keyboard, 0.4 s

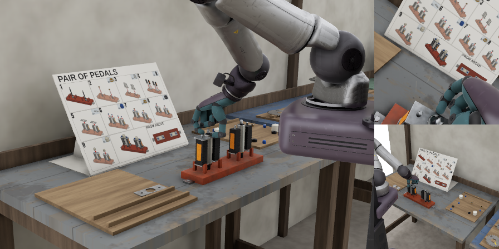R 58 351 1287, -8 99 -6, -75 -2 66, 18, tips 16 21 107, 18 63 108, 6 45 63, -10 43 57, -22 42 52. Base. Camera 1261, 0 24 97, 100 -1 0

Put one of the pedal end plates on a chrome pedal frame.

> r3 z2 thumb 1 -4 1 index -1 8 3
